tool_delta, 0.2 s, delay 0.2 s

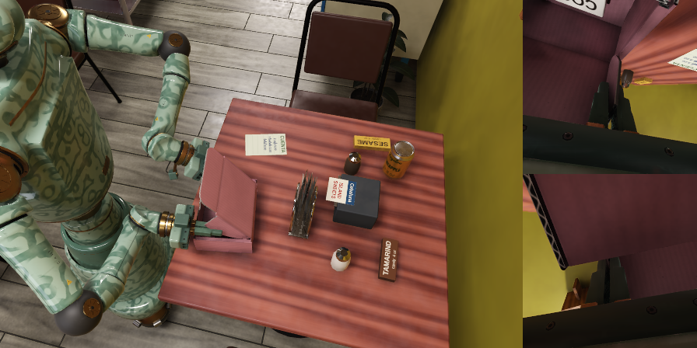R -114 971 461, 99 11 -8, 8 0 100, 3. L -97 949 643, 85 53 -4, 2 6 100, 6. Base. Camera 1910, 0 83 55, 100 0 0

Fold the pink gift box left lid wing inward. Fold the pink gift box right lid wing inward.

R501499500500499499502 L502501500500499500502 B500500500
